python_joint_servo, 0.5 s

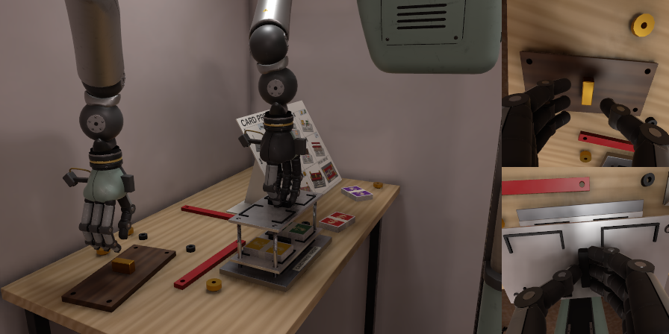R joints 96 7 -127 121 -56 -12 -70, 331 -51 938, 0 -3 -100, -1 -100 3, 6, tips 0 -13 144, 23 11 146, 0 11 147, -23 11 147. L joints 88 19 -128 73 -52 8 -113, 586 174 887, 0 0 -100, 16 -99 0, 35, tips 0 27 145, 23 -26 147, 0 -26 147, -23 -25 146. Torso joints 879. Base. Camera -42 741 1250, 47 -84 -27, -88 -48 -2
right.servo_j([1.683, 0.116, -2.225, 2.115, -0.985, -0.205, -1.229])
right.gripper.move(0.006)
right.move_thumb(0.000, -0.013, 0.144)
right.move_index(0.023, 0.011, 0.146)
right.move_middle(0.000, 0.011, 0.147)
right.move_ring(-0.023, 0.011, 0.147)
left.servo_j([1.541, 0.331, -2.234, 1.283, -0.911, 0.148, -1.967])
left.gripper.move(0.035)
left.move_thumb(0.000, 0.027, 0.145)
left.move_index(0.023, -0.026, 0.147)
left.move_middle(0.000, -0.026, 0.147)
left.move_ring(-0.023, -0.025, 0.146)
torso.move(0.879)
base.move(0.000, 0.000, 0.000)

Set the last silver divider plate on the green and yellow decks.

right.servo_j([1.513, 0.120, -2.253, 1.979, -0.977, -0.303, -1.340])
right.gripper.move(0.000)
right.move_thumb(0.000, 0.014, 0.129)
right.move_index(0.023, -0.004, 0.140)
right.move_middle(0.000, -0.005, 0.140)
right.move_ring(-0.023, -0.004, 0.140)
left.servo_j([1.540, 0.331, -2.234, 1.282, -0.910, 0.147, -1.967])
left.move_thumb(0.000, 0.028, 0.145)
left.move_index(0.023, -0.026, 0.146)
left.move_middle(0.000, -0.025, 0.146)
left.move_ring(-0.023, -0.026, 0.146)
